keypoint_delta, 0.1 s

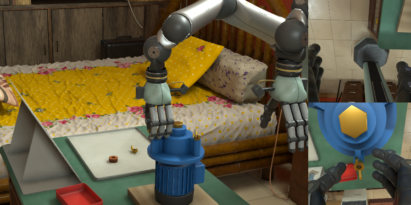R 14 525 1361, -1 100 1, 39 1 -92, 46, tips 0 -33 145, 23 30 147, 0 31 147, -23 30 146. L 316 442 1146, 0 100 0, -37 0 93, 126, tips 0 76 145, 23 -74 147, 0 -74 147, -23 -74 147. Base. Camera 781, 1 31 95, 100 -2 0

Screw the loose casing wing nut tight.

R500500500498500504502500496t500499500i500503500m500502500r500504500 L500500500 B500500500
